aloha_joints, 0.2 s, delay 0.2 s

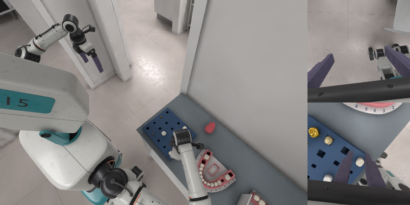R joints 84 82 -80 131 -89 93 123, 328 -335 946, 1 0 -100, -96 -27 -1, 30. L joints 125 61 -95 101 112 -112 43, 400 330 1145, 0 0 -100, 0 -100 0, 128. Torso joints 366. Base. Camera 131 -388 1786, 37 35 -86, 62 -78 -5
[2.183, 1.073, -1.655, 1.759, 1.959, -1.956, 0.750, 1.00, 1.465, 1.433, -1.402, 2.278, -1.546, 1.624, 2.139, 0.23, 0.366, 0.000, 0.000, 0.000]

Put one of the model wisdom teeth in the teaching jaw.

[2.197, 1.071, -1.667, 1.756, 1.964, -1.955, 0.748, 1.00, 1.564, 1.402, -1.528, 2.358, -1.550, 1.595, 2.701, 0.23, 0.364, 0.000, 0.000, 0.000]
